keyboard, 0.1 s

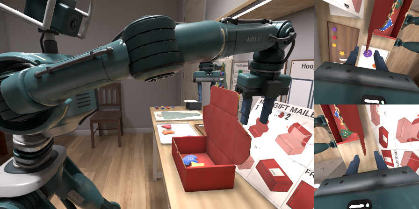R 260 143 457, -1 99 16, 100 -1 8, 44. L 224 150 800, 1 99 -13, -100 0 -9, 45. Base. Camera 398, 0 22 98, 100 1 0

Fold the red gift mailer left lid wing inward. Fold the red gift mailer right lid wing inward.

R> a6 f6 w1 l1 x3 L> a1 f9 s3 l1 x14
